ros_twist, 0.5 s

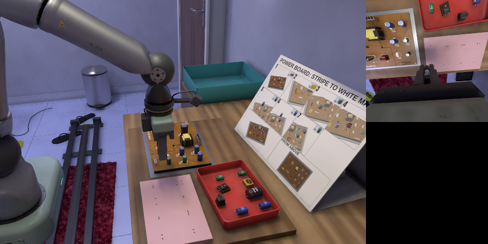R 452 -71 117, 0 -1 -100, 0 -100 1, 12. Base. Camera 381 -693 561, 17 85 -49, 98 -21 -1

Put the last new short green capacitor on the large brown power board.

twist: {linear: {x: 0.044, y: 0.185, z: -0.023}, angular: {x: 0.01, y: 0.00, z: 0.00}}
gripper: {position: 0.011}
cmd_vel: {linear: {x: 0.000, y: 0.000}, angular: {z: 0.000}}
